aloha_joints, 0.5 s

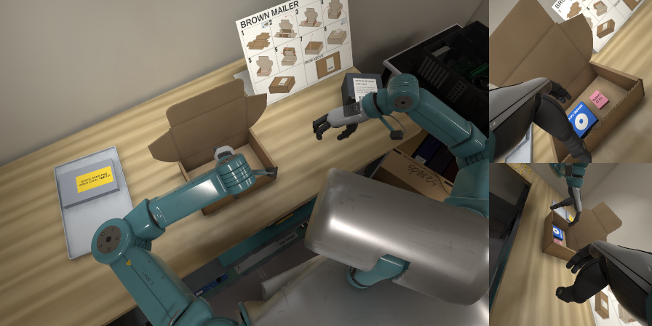R joints 56 61 -27 121 91 -74 -18, 473 -222 152, 12 8 -99, 44 89 12, 43, tips 15 18 124, 21 76 125, 4 75 125. L joints 87 29 -71 124 46 -103 80, 492 77 122, 0 0 -100, -100 3 0, 96, tips 7 19 119, 20 -96 124, 2 -99 124. Torso joints 208. Base. Camera 90 194 913, 46 -18 -87, -40 -92 -1
[1.520, 0.508, -1.243, 2.160, 0.809, -1.801, 1.392, 1.00, 0.007, 0.019, 0.119, 0.020, -0.096, 0.124, 0.002, -0.099, 0.124, 0.981, 1.066, -0.473, 2.117, 1.584, -1.292, -0.311, 0.44, 0.015, 0.018, 0.124, 0.021, 0.076, 0.125, 0.004, 0.075, 0.125, 0.208, 0.000, 0.000, 0.000]

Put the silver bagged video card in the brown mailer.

[1.464, 0.910, -1.150, 2.194, 0.987, -1.418, 0.906, 1.00, 0.017, 0.027, 0.115, 0.021, -0.120, 0.115, 0.004, -0.121, 0.116, 0.979, 1.066, -0.474, 2.117, 1.583, -1.290, -0.312, 0.45, 0.015, 0.018, 0.124, 0.021, 0.076, 0.125, 0.004, 0.076, 0.125, 0.209, 0.000, 0.000, 0.000]
